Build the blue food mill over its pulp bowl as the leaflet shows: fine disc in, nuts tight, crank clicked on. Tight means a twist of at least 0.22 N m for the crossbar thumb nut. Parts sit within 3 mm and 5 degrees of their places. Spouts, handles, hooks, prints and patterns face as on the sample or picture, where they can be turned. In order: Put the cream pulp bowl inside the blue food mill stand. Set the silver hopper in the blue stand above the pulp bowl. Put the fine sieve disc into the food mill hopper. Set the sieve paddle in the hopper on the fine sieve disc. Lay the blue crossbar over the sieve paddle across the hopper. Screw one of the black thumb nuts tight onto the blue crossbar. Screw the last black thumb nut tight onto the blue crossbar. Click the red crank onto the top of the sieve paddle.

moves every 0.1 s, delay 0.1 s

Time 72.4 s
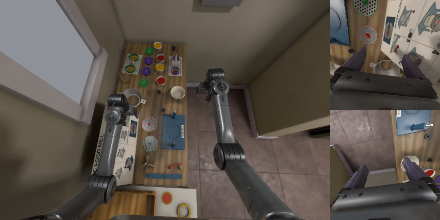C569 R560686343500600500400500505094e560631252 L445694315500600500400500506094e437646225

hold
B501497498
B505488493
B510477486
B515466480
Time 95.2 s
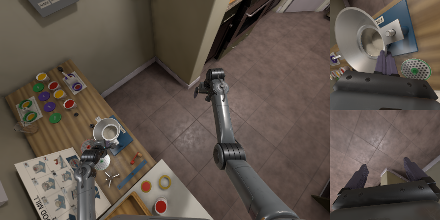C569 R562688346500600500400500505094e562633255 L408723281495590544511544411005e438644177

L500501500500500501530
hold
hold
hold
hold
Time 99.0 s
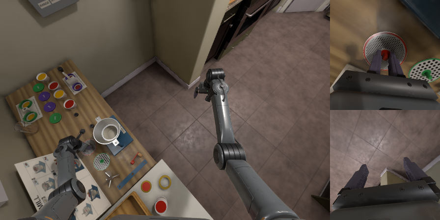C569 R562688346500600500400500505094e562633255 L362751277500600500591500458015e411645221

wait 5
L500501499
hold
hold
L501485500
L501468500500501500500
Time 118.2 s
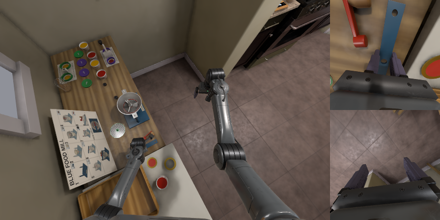C569 R559689343500600500400500504094e559634252 L461753271501600500549500413030e446651196

hold
L499484501500502500500
L498468503500505500500
L494459511500513501500
L490455520500523500500
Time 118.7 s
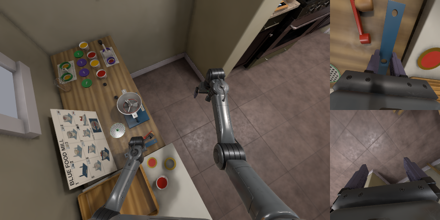C569 R559689343500600500400500504094e559634252 L460744272501600500543500410030e444650193

L484457530500529500500
L481463536500531500500
L479469541500531500500
L477473543499531500500
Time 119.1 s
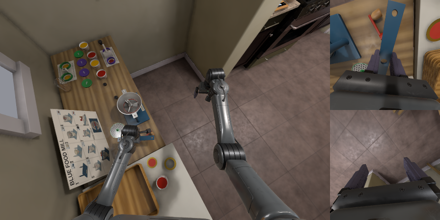C569 R559689343500600500400500504094e559634252 L453726286500600500500500400030e437651198

L476477545500531500500
L476479546500531500500
L476480546500531500500
L476480547500531500500
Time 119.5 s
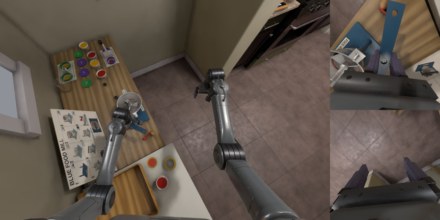C569 R559689343500600500400500504094e559634252 L443716306500600500453500412030e437651214

L476481546500531500500
L476481546501530500500
L477483542501525500500
L480486537500519500500
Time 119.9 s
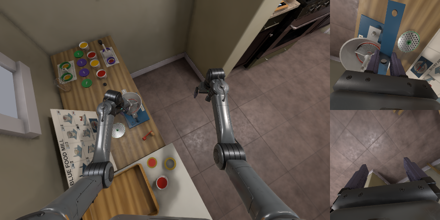C569 R559689343500600500400500504094e559634252 L432708326500600500419500442030e434647235

L486495526500511500500
L491502516e489489518
L497504506
hold
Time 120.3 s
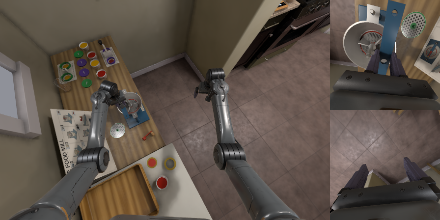C569 R559689343500600500400500504094e559634252 L426707336500600499411500454030e429640248

hold
hold
L508500505
L516500510
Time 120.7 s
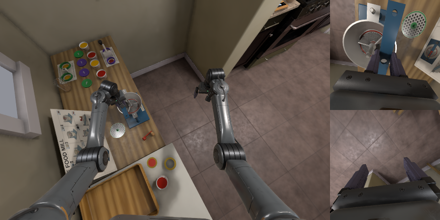C569 R559689343500600500400500504094e559634252 L427707337500600500411500454030e429640249

L520500512500501500500
L519500511
L514503508
L509506505
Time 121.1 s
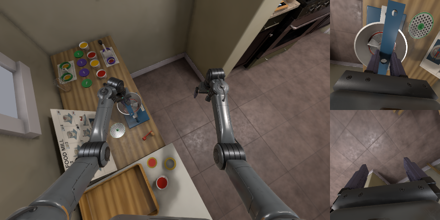C569 R559689343500600500400500504094e559634252 L435707342500600499411500455030e431637254

L504509502
L501509501
L500508501
L500507500
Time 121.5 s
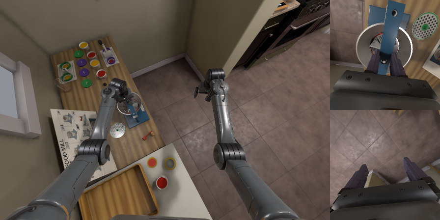C569 R559689343500600500400500504094e559634252 L437711342500600499411500454030e431635256

L500506500
L499507500
L499509500
L499514500501500500500
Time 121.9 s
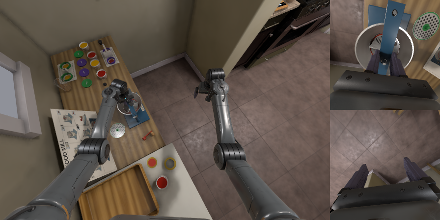C569 R559689343500600500400500504094e559634252 L437713342500600499411500455030e431635257

L499519500
L499522499
L500514500
hold
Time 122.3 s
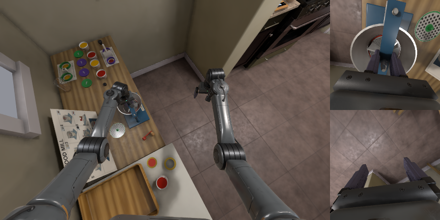C569 R559689343500600500400500504094e559634252 L437719342500600500411500455030e431634258

hold
L500499500
L500500500500500500523
L500500500
hold
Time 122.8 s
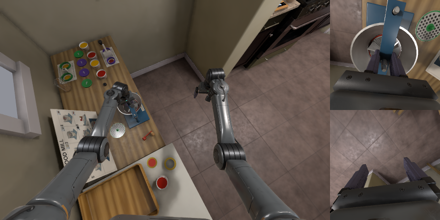C569 R559689343500600500400500504094e559634252 L437719342500600500411500454030e431633258

hold
hold
L500500499
L500498499
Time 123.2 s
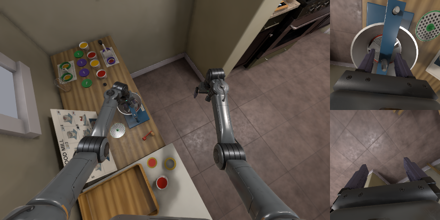C569 R559689343500600500400500504094e559634252 L437719343500600500411500455053e431633258

L500485500
L500470500
L500466500
L499471500
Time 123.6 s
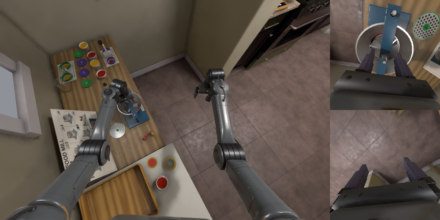C569 R559689343500600500400500504094e559634252 L437710342500600501411500454053e431635256

L499483500
L500495500
hold
hold
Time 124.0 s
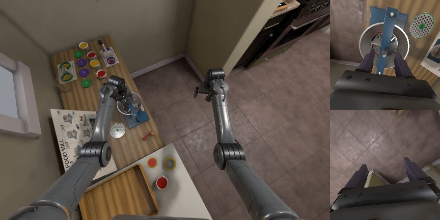C569 R559689343500600500400500504094e559634252 L437704342500600500411500455053e433637254

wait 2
B501502497
B501508489
B502518478
B503527467
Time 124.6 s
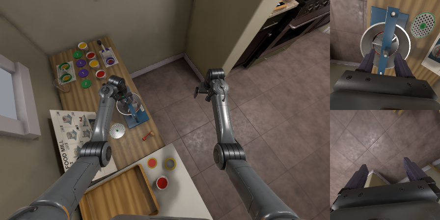C569 R559689342500600500400500505094e559634252 L437704343500600500411500455053e432637255

B504536457
B505543448
B506549439
B508554433
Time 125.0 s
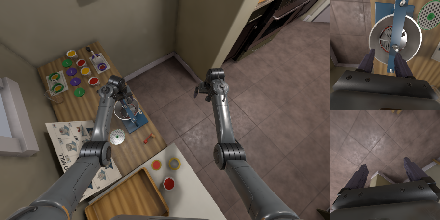C570 R564692340500600500400500507094e562637249 L442707343500600500410500457053e435639255

B509558428
B509560425
B509561424
B509561424
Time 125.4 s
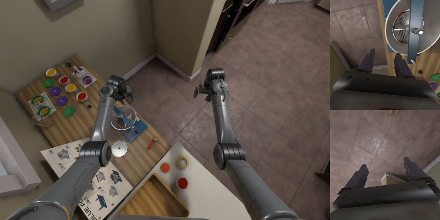C569 R562689345500600500400500507094e560634254 L440703348500600500410500457053e433636260

B509559426
B508556430
L501500500500500500500 B508552436
B507546442
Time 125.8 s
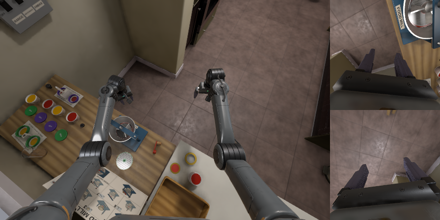C568 R564686347500600500400500506094e563632257 L442701350500600500410500456053e436634261

B505539451
B503532460
B502524471
B502515482
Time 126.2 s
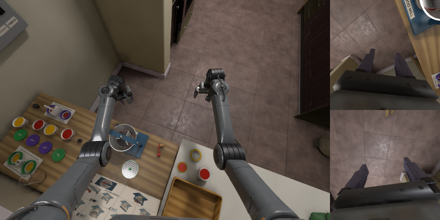C568 R561686347500600500400500505094e561631256 L439701347500600500411500455053e434633258

hold
L501500500
hold
hold
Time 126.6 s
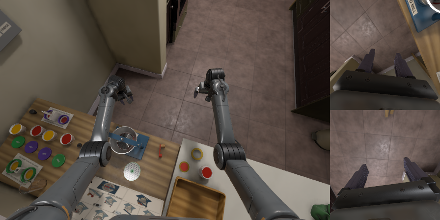C569 R559694347500600500400500504094e560639256 L437708346500600500411500454053e433641258

hold
hold
L487505491500498500497
L473509481500496500500
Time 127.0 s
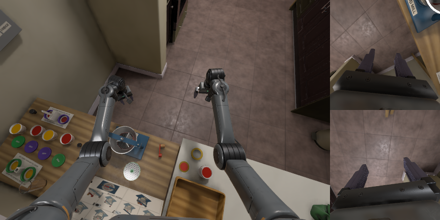C569 R559694347500600500400500504094e560639256 L437708346500600500411500454053e433641258

L461513472500491500500
L456515469500486500500
L454516468500483500500
L454516468500483500500
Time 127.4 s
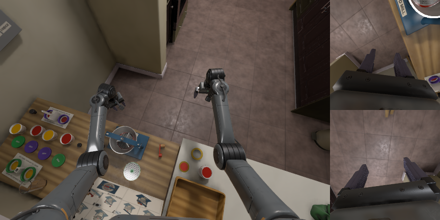C569 R559694347500600500400500504094e560639256 L421714335500600500418500443050e428647247

L454516468500483500500
L454516467500482501500
L454516467500482501500
L454516468499482500500
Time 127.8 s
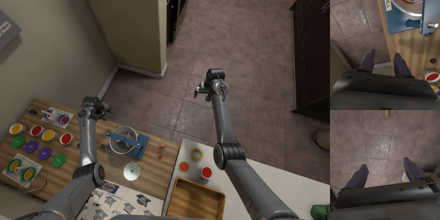C569 R559694347500600500400500504094e559639256 L401721321500600500437500423050e425651235

L455516468500482500500
L455516468500483500500
L454516467500483500500
L453515468500482501500
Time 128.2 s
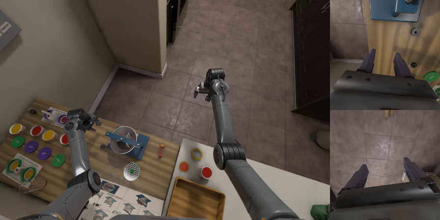C569 R559694347500600500400500504094e560639256 L381728306501600500460500408050e421653229

L454516468500482501500
L455516468500483500500
L455515468500484500500e478494497
L457514469499486501500
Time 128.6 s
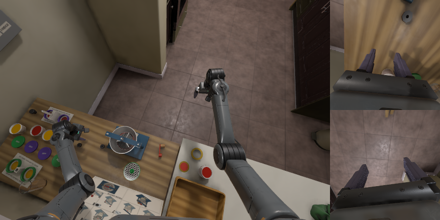C569 R559694347500600500400500504094e559639256 L360735291501600500486500401050e415652226

L464512474499491501500
L474509482500496500500
L486505491
L495501497
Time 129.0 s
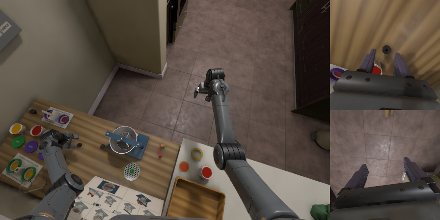C569 R559694347500600500400500504094e560639256 L344741280500600500501500400050e405648226

L501500500500500500500
hold
L500502500
L500511499500499500500
